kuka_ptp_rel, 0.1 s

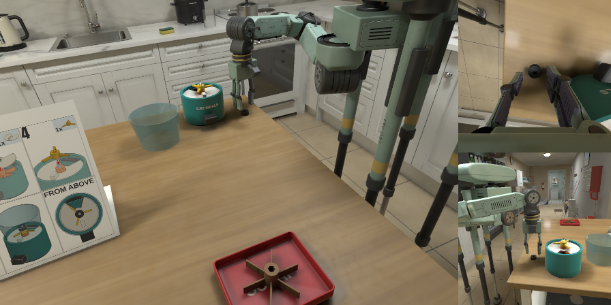R joints 93 99 -68 138 -67 98 -73, 502 -111 51, 0 0 -100, 85 52 0, 44. Torso joints 598. Base. Camera 536 840 481, 3 -83 -56, -100 1 -7

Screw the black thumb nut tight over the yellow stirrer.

PTP_REL {A1 0.08, A2 -0.08, A3 -0.10, A4 0.17, A5 -0.11, A6 -0.06, A7 0.04}
